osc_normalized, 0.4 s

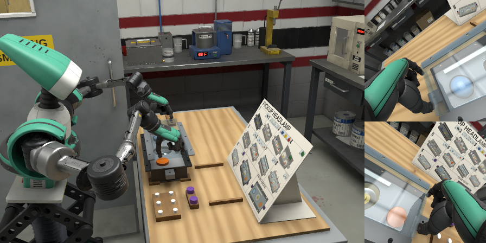R 484 -90 131, 2 8 -100, 100 -2 2, 46, tips 9 6 124, 12 89 125, 6 44 73, -10 40 65, -21 39 59. L 484 232 129, 1 -6 -100, -100 -2 -1, 46, tips 8 -5 124, 12 -90 125, 7 -43 73, -10 -40 65, -21 -39 58. Base. Camera 348 -1269 773, 14 91 -40, 99 -17 -3

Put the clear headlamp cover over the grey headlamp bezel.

[-0.048, -0.043, -0.047, 0.000, 0.000, 0.000, 0.05, 0.000, 0.000, 0.000, 0.000, 0.000, 0.000, 0.000, 0.000, 0.000, 0.000, 0.000, 0.000, 0.000, 0.000, 0.000, -0.054, -0.041, -0.047, 0.000, 0.000, 0.000, 0.07, 0.000, 0.000, 0.000, 0.000, 0.000, 0.000, 0.000, 0.000, 0.000, 0.000, 0.000, 0.000, 0.000, 0.000, 0.000, 0.000, 0.000, 0.000]
